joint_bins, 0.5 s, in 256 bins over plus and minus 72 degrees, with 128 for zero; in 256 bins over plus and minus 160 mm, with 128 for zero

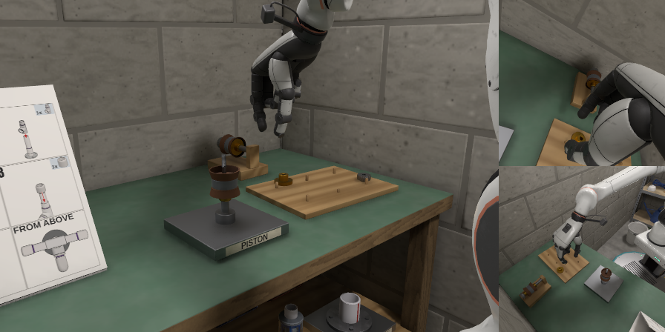R joints 12 21 90 13 44 -47, 730 -59 922, -2 5 -100, 99 16 -1, 24, tips 21 35 176, 22 99 178, 9 62 104, -14 57 93, -30 56 84. Torso joints 385. Base. Camera -91 280 1095, 90 -32 -28, -34 -94 -1

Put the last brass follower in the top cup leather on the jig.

133 148 114 133 122 118 48 128 128 128 128 128 128 128 128 128 128 128 128 128 128 128 128 128 128 128
